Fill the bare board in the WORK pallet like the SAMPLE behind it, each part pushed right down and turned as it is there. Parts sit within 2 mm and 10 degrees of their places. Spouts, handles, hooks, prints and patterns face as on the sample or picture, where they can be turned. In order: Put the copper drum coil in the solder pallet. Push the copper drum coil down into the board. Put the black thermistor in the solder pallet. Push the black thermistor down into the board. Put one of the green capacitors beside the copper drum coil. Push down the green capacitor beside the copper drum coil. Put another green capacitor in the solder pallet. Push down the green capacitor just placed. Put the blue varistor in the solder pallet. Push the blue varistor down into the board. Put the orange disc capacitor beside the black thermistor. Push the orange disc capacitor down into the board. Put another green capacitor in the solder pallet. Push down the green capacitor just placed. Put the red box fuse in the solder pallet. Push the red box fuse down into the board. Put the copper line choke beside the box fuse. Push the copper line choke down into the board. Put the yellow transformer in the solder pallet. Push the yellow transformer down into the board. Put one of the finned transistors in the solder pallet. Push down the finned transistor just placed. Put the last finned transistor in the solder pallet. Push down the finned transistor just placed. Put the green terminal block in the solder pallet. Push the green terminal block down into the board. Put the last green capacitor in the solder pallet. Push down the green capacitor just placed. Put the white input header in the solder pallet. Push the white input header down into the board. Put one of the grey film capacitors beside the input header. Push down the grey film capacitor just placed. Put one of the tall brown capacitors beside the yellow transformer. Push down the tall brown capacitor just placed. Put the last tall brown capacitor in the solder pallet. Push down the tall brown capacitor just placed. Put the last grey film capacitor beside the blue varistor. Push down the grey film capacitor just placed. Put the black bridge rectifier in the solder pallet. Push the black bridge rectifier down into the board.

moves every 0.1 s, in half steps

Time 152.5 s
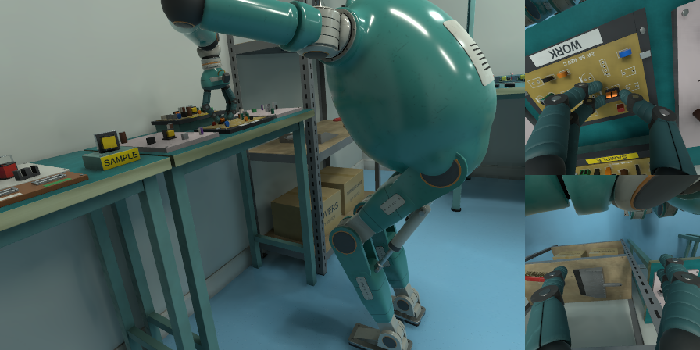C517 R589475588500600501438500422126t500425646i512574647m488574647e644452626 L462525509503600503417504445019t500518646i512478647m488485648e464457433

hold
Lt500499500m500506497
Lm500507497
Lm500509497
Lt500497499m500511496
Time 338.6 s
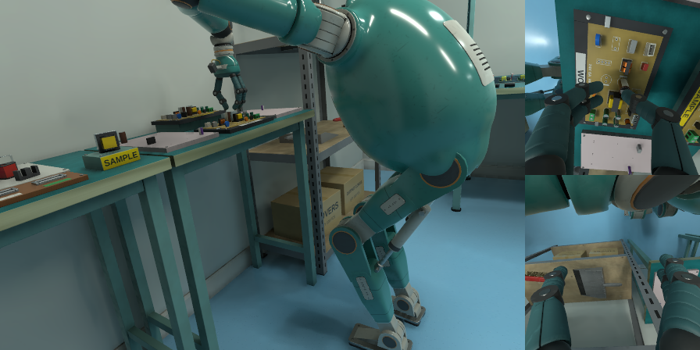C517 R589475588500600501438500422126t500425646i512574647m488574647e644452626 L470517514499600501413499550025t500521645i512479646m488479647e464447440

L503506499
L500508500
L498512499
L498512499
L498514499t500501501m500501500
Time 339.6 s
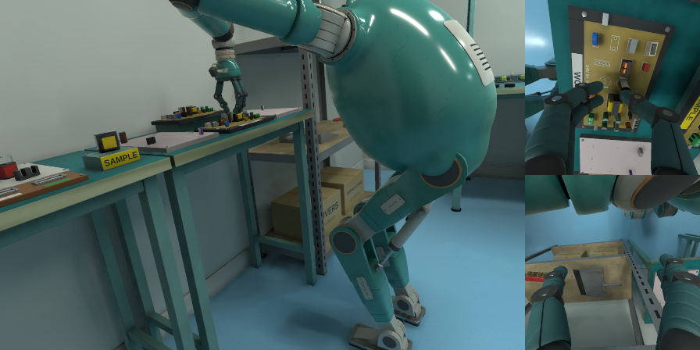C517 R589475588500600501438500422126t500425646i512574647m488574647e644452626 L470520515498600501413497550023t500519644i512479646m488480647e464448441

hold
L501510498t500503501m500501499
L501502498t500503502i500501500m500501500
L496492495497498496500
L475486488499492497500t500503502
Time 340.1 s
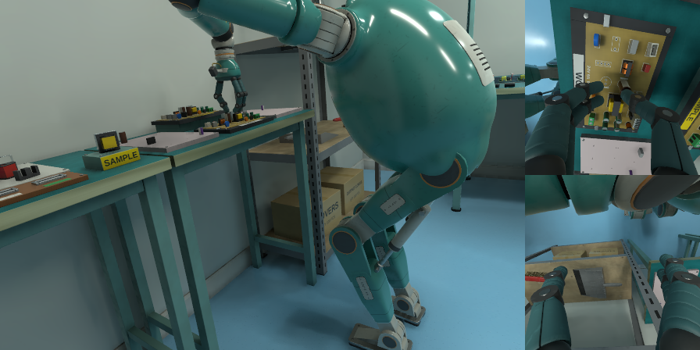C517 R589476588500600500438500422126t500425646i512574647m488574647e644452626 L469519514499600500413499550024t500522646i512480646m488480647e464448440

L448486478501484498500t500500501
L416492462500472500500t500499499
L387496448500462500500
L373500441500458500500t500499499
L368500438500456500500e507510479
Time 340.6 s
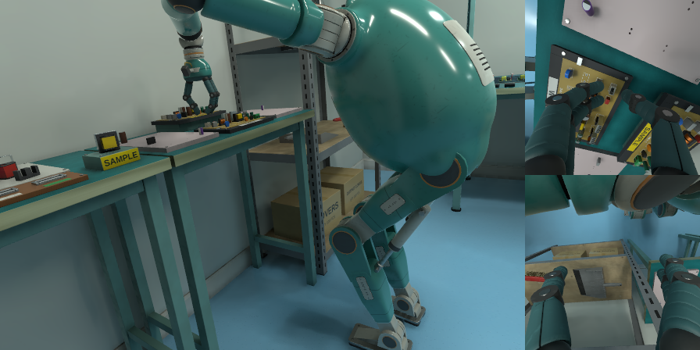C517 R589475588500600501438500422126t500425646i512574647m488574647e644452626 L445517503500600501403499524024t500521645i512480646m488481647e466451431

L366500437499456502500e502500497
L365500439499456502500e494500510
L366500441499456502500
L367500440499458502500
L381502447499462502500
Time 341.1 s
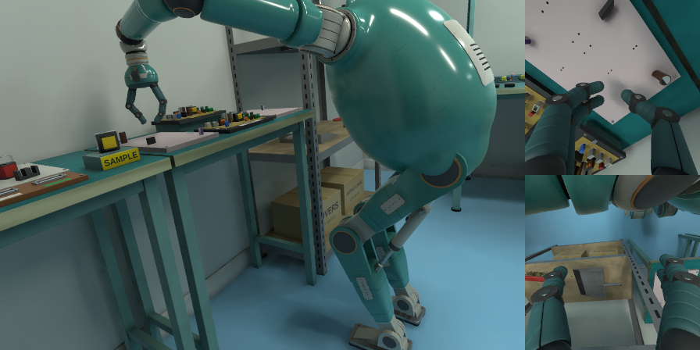C517 R589475588500600501438500422126t500425646i512574647m488574647e644452626 L413517488500600500401500487024t500521645i512480646m488481647e464453435

L401502456499468502500
L433504472499478502500
L466506488499488502500
L486506497
L496506500
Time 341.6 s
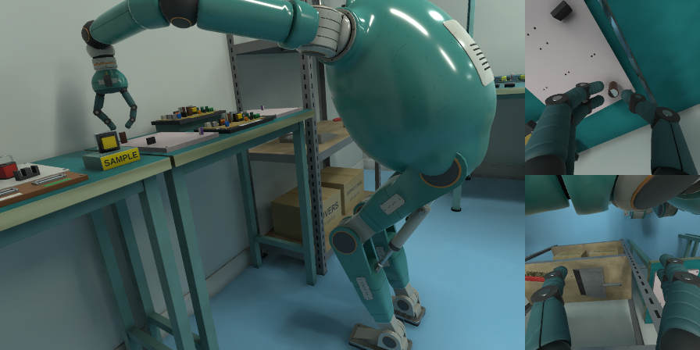C517 R589475588500600501438500422126t500425646i512574647m488574647e644452626 L393518479500600500406500466024t500521645i512480646m488481647e460456444

hold
hold
hold
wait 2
L500508500
L500516500
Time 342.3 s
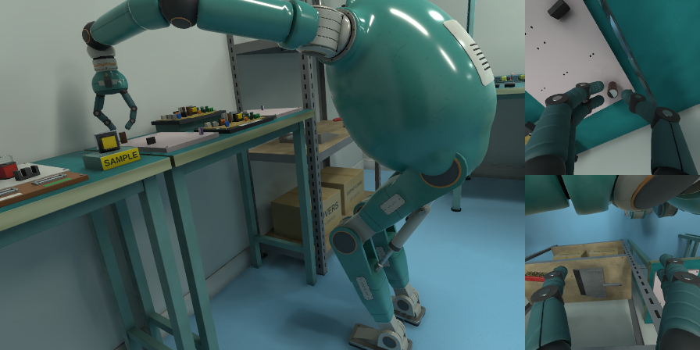C517 R589475588500600501438500422126t500425646i512574647m488574647e644452626 L393519479499600500406499466024t500521645i512480646m488481647e460456444

L500520500
L500522500
L500518500
L500514500
hold
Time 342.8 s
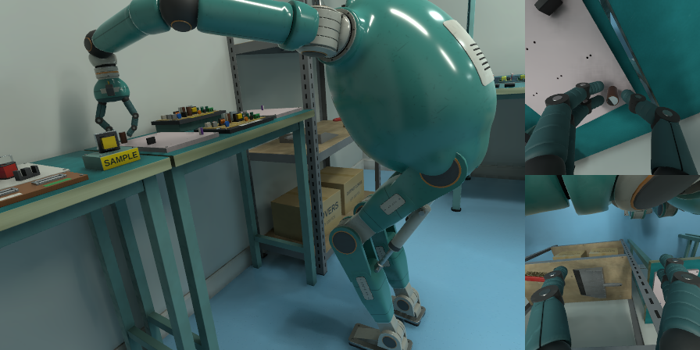C517 R589475588500600501438500422126t500425646i512574647m488574647e644452626 L393524479499600500406499466024t500521645i512480646m488481647e459457444

hold
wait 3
L499500502
L497500501
hold
hold
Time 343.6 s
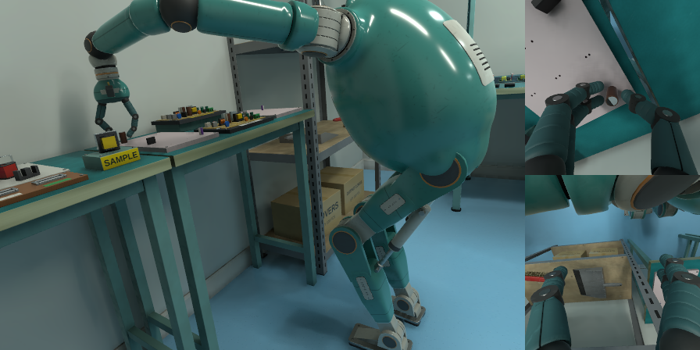C517 R589475588500600501438500422126t500425646i512574647m488574647e644452626 L393524479499600500406499466024t500521645i512480646m488481647e459458444

hold
Lt500493500m500505500
hold
Lm500506500
Lm500506500
Lt500498500m500506500
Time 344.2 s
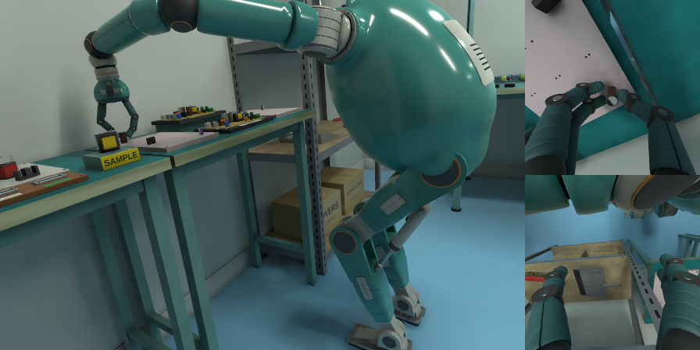C517 R589475588500600501438500422126t500425646i512574647m488574647e644452626 L393524479499600500406499466016t500516646i512480646m488486648e459458444

Lt500496500m500506500
Lt500495499m500508499
Lt500493498m500509497
L500502500t500493497m500511496
Lt500492496
hold
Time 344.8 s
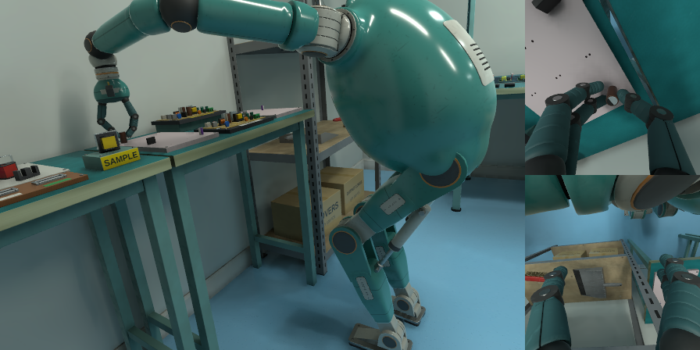C517 R589475588500600501438500422126t500425646i512574647m488574647e644452626 L393524479499600500406499466014t500515646i512480646m488487648e459458444

hold
hold
hold
L500490500
L500478500
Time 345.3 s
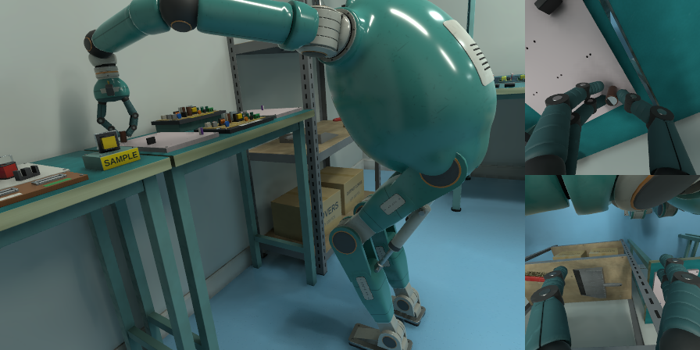C517 R589475588500600501438500422126t500425646i512574647m488574647e644452626 L393523479499600500406499466014t500514645i512480646m488487649e459457444

L508466502
L521458507
L550458521502502501500
L580466533503504499500
L606480540502504497500e528480449
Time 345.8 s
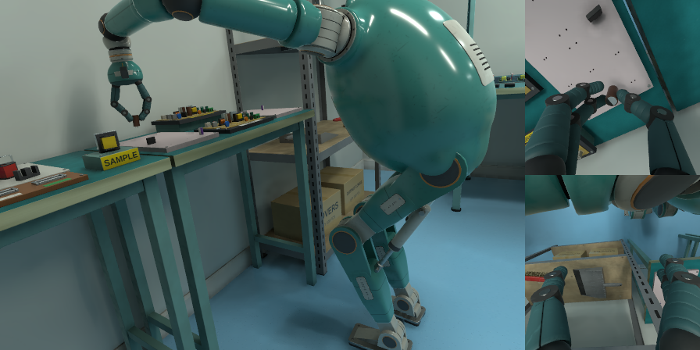C517 R589475588500600501438500422126t500425646i512574647m488574647e644452626 L406513484499600501405499468014t500514645i512480646m488487649e463453437

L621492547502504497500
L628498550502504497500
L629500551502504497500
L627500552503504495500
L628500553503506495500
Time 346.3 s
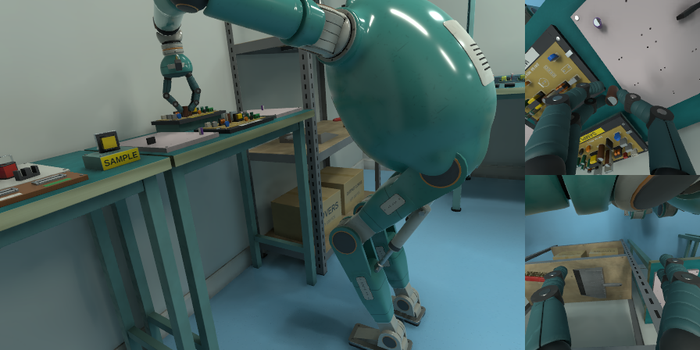C517 R589475588500600501438500422126t500425646i512574647m488574647e644452626 L440513498501600503404502472014t500514645i512480646m488487649e468452428

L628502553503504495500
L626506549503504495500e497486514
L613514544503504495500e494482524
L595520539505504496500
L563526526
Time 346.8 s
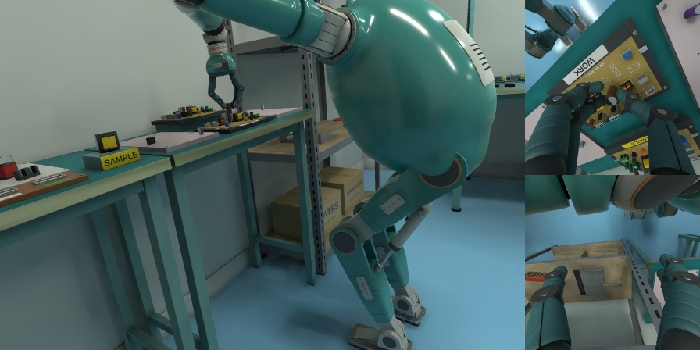C517 R589475588500600501438500422126t500425646i512574647m488574647e644452626 L470516510504600506403505475014t500514645i512480646m488487649e467448432

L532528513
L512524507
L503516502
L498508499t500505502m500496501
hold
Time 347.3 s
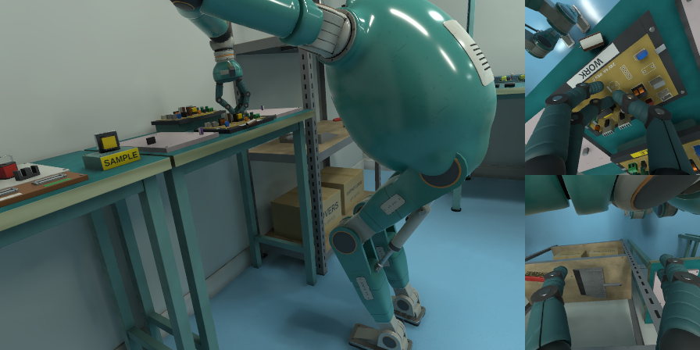C517 R589475588500600501438500422126t500425646i512574647m488574647e644452626 L472520511504600506403506475006t500510644i512480646m488494646e466449434

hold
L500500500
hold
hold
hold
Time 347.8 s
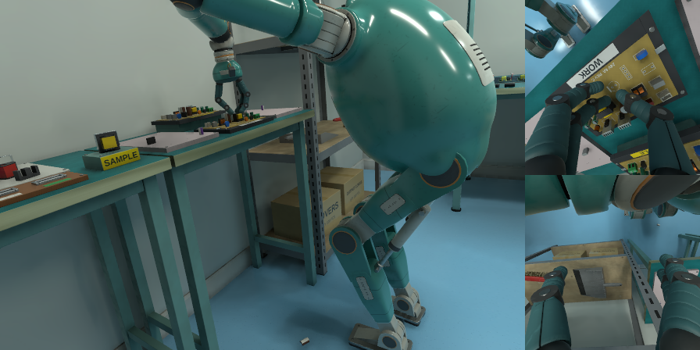C517 R589475588500600501438500422126t500425646i512574647m488574647e644452626 L472520511504600506403506475011t500514645i512480646m488491647e466449434

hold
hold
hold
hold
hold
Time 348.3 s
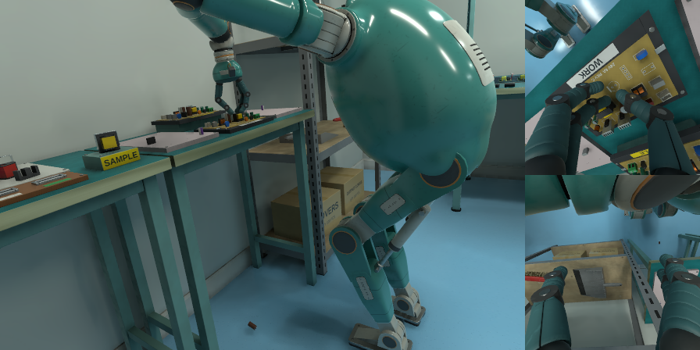C517 R589475588500600501438500422126t500425646i512574647m488574647e644452626 L472520511504600506403506475011t500514645i512480646m488491647e466449434

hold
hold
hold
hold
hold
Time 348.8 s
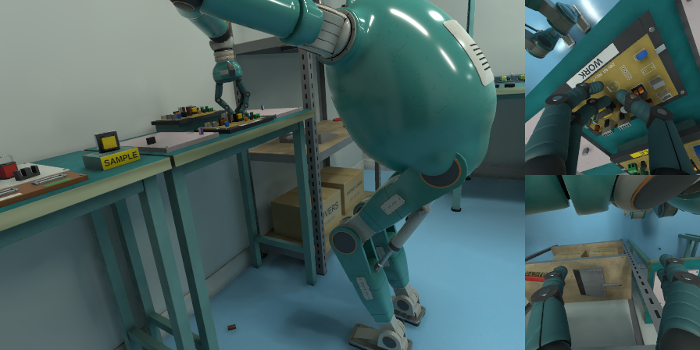C517 R589475588500600501438500422126t500425646i512574647m488574647e644452626 L472520511504600506403506475011t500514645i512480646m488491647e466449434

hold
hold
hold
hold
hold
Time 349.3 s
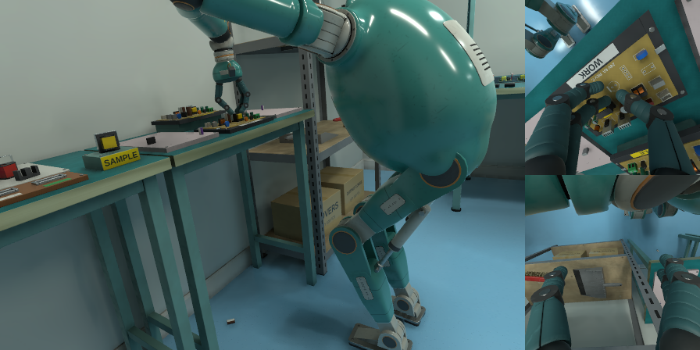C517 R589475588500600501438500422126t500425646i512574647m488574647e644452626 L472520511504600506403506475011t500514645i512480646m488491647e466449434

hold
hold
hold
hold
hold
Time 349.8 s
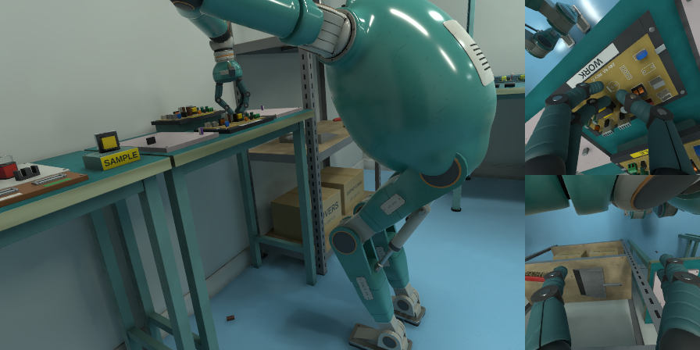C517 R589475588500600501438500422126t500425646i512574647m488574647e644452626 L472520511504600506403506475011t500514645i512480646m488491647e466449434

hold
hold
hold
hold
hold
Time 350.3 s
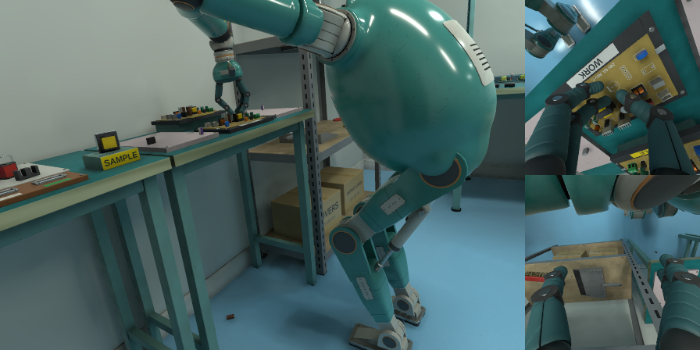C517 R589475588500600501438500422126t500425646i512574647m488574647e644452626 L472520511504600506403506475011t500514645i512480646m488491647e466449434

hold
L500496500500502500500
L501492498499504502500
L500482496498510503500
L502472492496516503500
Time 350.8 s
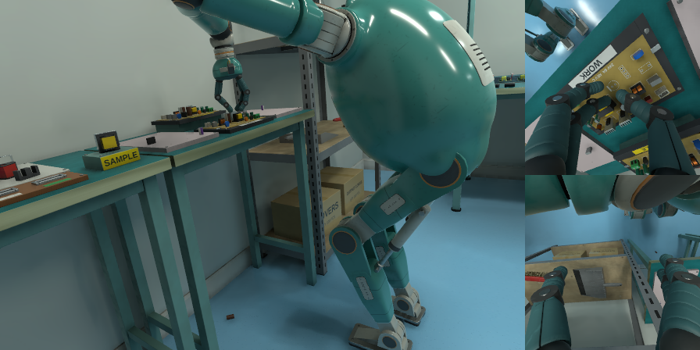C517 R589475588500600501438500422126t500425646i512574647m488574647e644452626 L472518510503600505402504479011t500514645i512480646m488491647e466449434

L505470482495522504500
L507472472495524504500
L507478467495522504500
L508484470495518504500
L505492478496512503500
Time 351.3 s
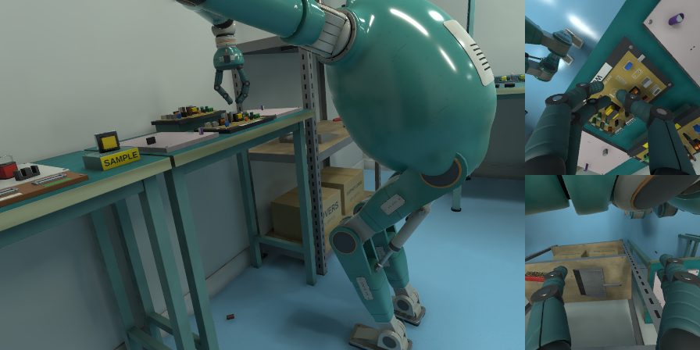C517 R589475588500600501438500422126t500425646i512574647m488574647e644452626 L474512504500600501400500498011t500514645i512480646m488491647e469449429

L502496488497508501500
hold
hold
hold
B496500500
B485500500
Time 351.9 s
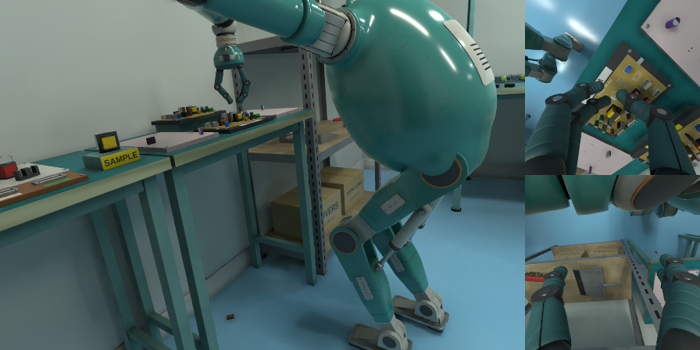C517 R590476587500600500438500422126t500425646i512574647m488574647e644452625 L475512502500600499400500502011t500514645i512480646m488491647e470449427

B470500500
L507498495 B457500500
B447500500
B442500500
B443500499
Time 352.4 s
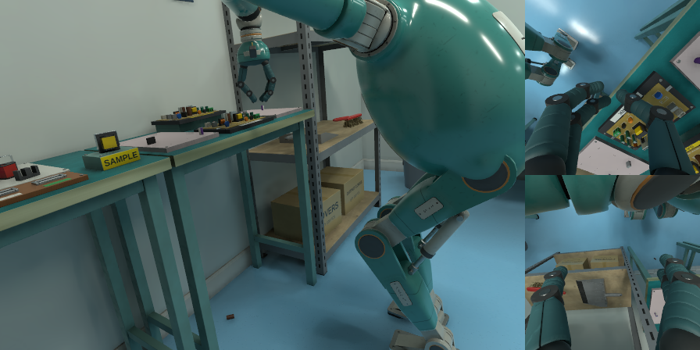C517 R611475571500600500438500422126t500425646i512574647m488574647e663452611 L496511485500600500400500502011t500514645i512480646m488491647e488449413

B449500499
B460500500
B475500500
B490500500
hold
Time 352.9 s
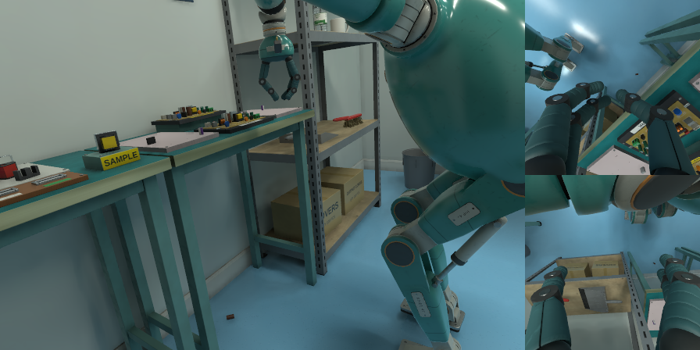C517 R623475561499600501438500422126t500425646i512574647m488574647e678452600 L508511476499600500400499502011t500514645i512480646m488491647e503449402

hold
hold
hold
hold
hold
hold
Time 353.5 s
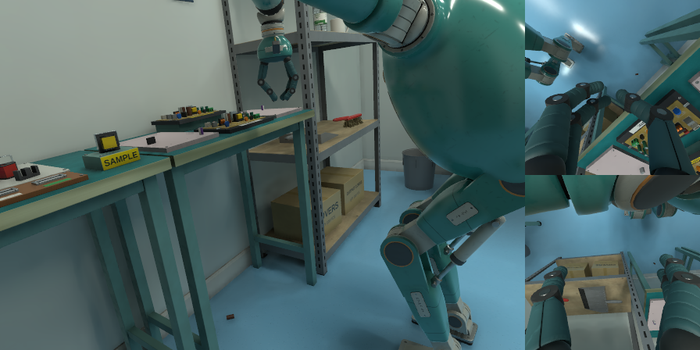C517 R622475562500600501438500422126t500425646i512574647m488574647e677452600 L507511476500600500400500502011t500514645i512480646m488491647e502449402

L500506500500502500500t500510500i500497500m500487500
L501518498500504500500t500514500i500494500m500483500
L502542497500512500500
L502566497500518500500t500506500
L504588497500524500500
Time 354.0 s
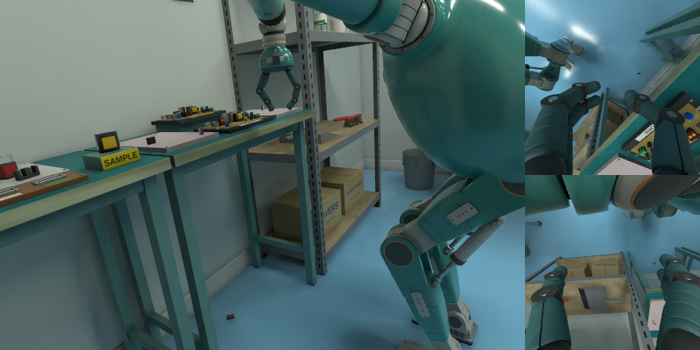C517 R623475562500600501438500422126t500425646i512574647m488574647e677452600 L508520476500600500400500510035t500527645i512475646m488475647e502451403

L505600496500528500500
L503604495500528500500
L503604495502528501500e481520522
L504606493503528499500e481522530
L503604495501528498500
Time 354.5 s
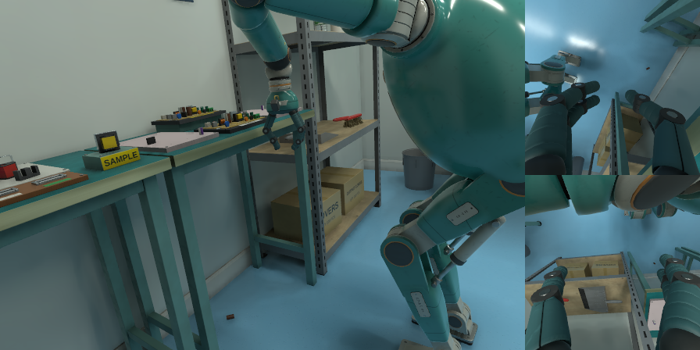C517 R622475562500600501438500422126t500425646i512574647m488574647e677452600 L509548475500600500407500536036t500527645i512474646m488474647e496457409

L503604495500530500500
L501604494502530501500
L502604492502528501500
L502606492500528500500e476550546
L501604494500528500500e482552549
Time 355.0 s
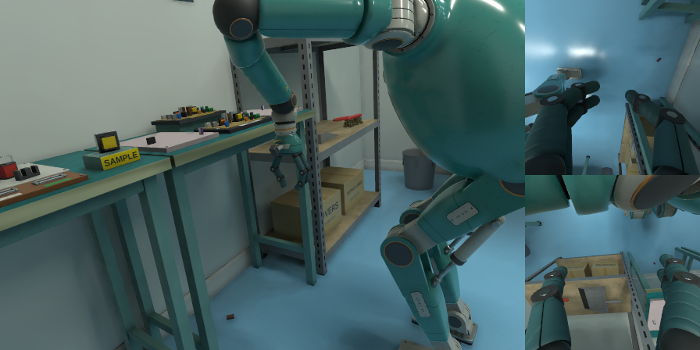C517 R622475562500600501438500422126t500425646i512574647m488574647e677452600 L509577472500600499420501560036t500527645i512474646m488474647e490469420

L499602493502528501500e487560543
L502604492502528501500e490564538
L502606492500528500500e495572538
L499604493500528500500e499572538
L500602491502528501500e504570534
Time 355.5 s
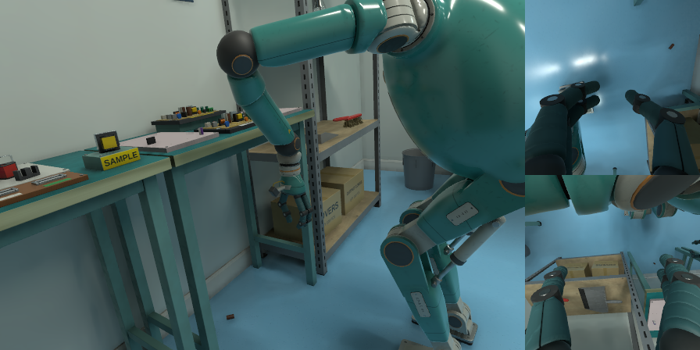C517 R622475562500600501438500422126t500425646i512574647m488574647e677452600 L509606470500600499439501579036t500527645i512474646m488474647e488488432

L500590491502524501500e508564532
L501576494500520500500
L499552497500514500500
L499526497500508500500
L498508499
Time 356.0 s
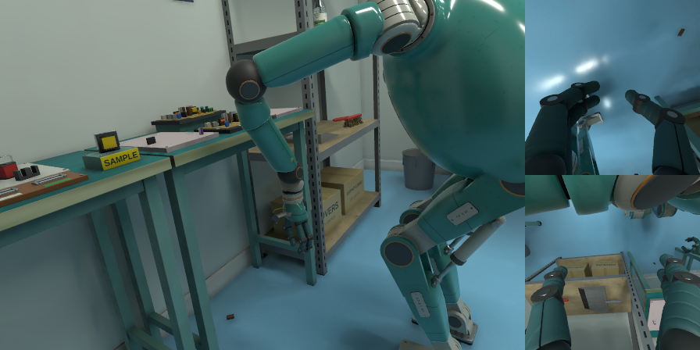C517 R622475562500600501438500422126t500425646i512574647m488574647e677452600 L509623469500600500453500588036t500527645i512474646m488474647e490500438

L500502500
hold
hold
R500502500 L500502500
R500508500e499508502 L501508498e504516481
R500516500e496516503 L503516499e505532466
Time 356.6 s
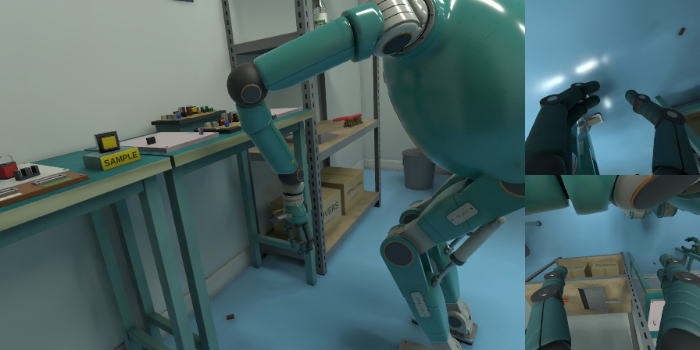C517 R622477562500600500438500422126t500425646i512574647m488574647e677452600 L510625469500600499453501588036t500527645i512474646m488474647e490502437

R500522500e495526504 L501524498e504540463
R499528502e493532505 L500530500e504546468
R499536502e492538507 L500536500e505552471
R500544500e491544509 L498542499e506556473
R500552500e490550510 L499550497e508562477
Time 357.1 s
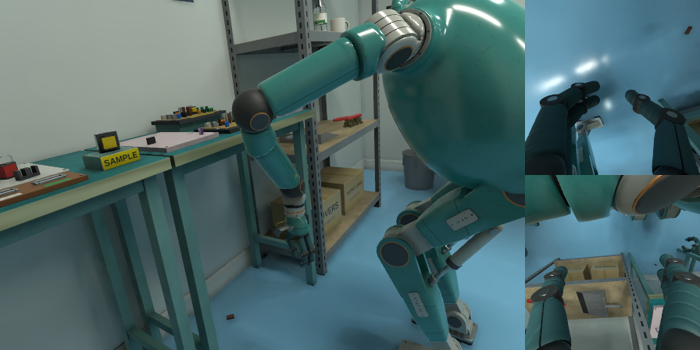C517 R622487562500600501438500422126t500425646i512574647m488574647e675462602 L510635468500600499453501588036t500527645i512474646m488474647e491515428

R499546502e491546509 L500546500e505556482
R499538502498500499500e492542507 L500538500e502548485
R500538500e492542507 L500540500e502550485
R500542500e491544509 L500542500e503552486
R500538500e492540507 L500538500e501546489
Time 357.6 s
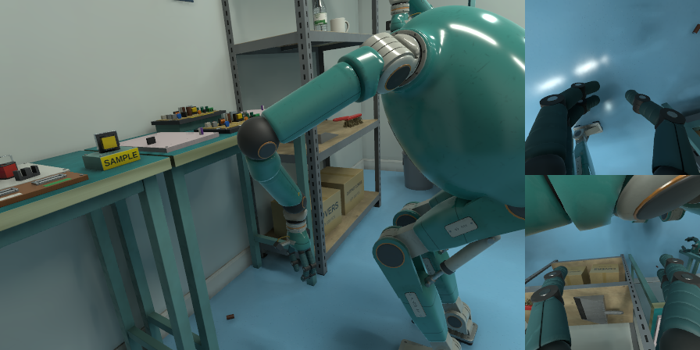C517 R622498562500600500438500422126t500425646i512574647m488574647e673475604 L510646468500600499453501588036t500527645i512474646m488474647e493530424

R500536500e493538505 L499536502e499544490
R499540502e493542505 L500540500e500550488
R496546503499500497500e492546507 L500544500e502554488
R494546503e489544508 L500542500e500550488
R492550507497500496500e489546508 L500544500e499550490
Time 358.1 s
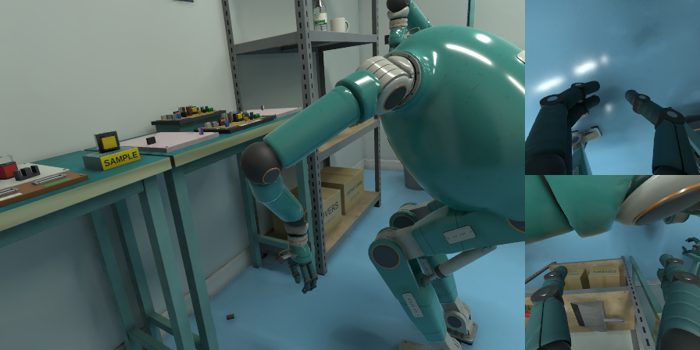C517 R621510563501600499438500422126t500425646i512574647m488574647e670486606 L510658468500600499453501588036t500527645i512474646m488474647e493543421

R491554509496500495500e490552510 L500546500e500554491
R489552508496500495500e488550509 L500544500e500552491
R489550508497500496500e488548509 L500540500e499550490
R489552508497500496500e487550511 L499542502e499550490
R491552509497500496500e487550511 L500542500e499550490
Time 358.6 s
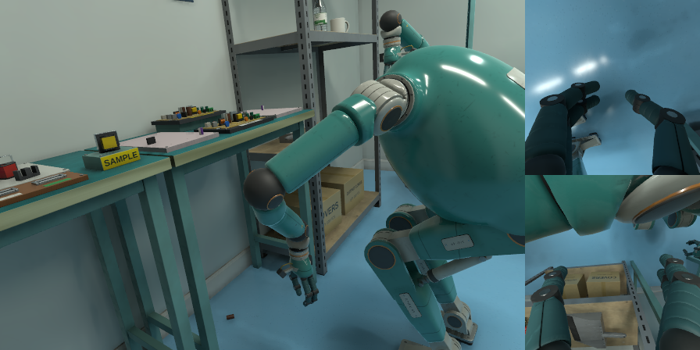C517 R619523565505600496438500422126t500425646i512574647m488574647e667500609 L510669468500600499453501588036t500527645i512474646m488474647e492557419

R489550508497500496500e487548511 L500540500e498548492
R489548508496500495500e486548508 L500538500e496546491
R488552509496500495500e487550511 L498540499e496550491
R490556510497500496500e487554511 L497542501e499552490
R491550509497500496500e485550510 L499540502e498550492
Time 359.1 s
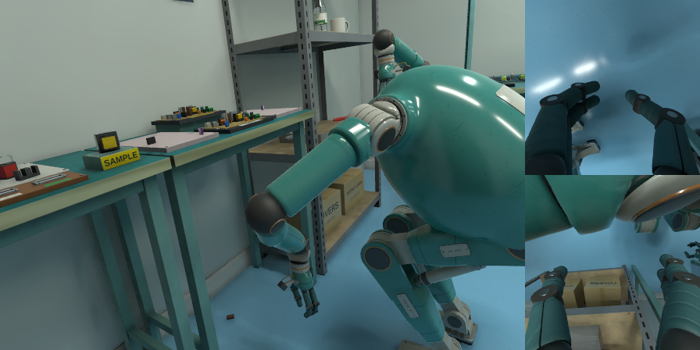C517 R616539567509599493438500422126t500425646i512574647m488574647e664514612 L510681469500600499453501588036t500527645i512474646m488474647e492571417

R489550508497500496500e485548510 L500540500e498550492
R489552508497500496500e485550510 L500540500e498550492
R489550508497500496500e487550511 L497540501e500550491
R491546509497500496500e488546509 L497540501e500550491
R492546507e489546508 L499540502e502550492
